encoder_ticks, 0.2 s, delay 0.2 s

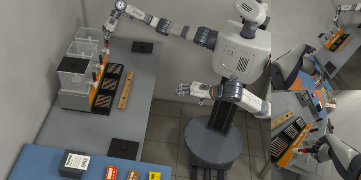R joints -45 59 93 66 84 -88 -87, 188 -833 326, 16 -41 -90, 94 35 1, 15, tips 15 32 124, 24 62 125, 7 62 125, -10 42 56, -22 41 51. L joints 84 7 -42 69 97 -82 -31, 573 -88 524, 0 -36 -93, 0 93 -36, 96, tips 15 12 123, 21 -106 124, 4 -106 125, -13 -107 122, -28 -104 102. Torso joints 687. Base. Camera 1471 165 1527, -59 -35 -73, -52 85 1
1540,2721,3112,2795,3001,1046,1053,15,15,32,124,24,62,125,7,62,125,-10,42,56,-22,41,51,3008,2132,1571,2830,3148,1119,1701,96,15,12,123,21,-106,124,4,-106,125,-13,-107,122,-28,-104,102,687,0,0,2048

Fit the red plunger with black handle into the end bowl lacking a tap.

1542,2718,3106,2797,3000,1051,1052,0,17,46,120,23,55,123,6,55,122,-11,42,56,-21,41,51,3008,2132,1571,2831,3148,1118,1701,96,15,12,123,21,-106,124,4,-106,125,-13,-107,122,-28,-104,102,687,0,0,2048
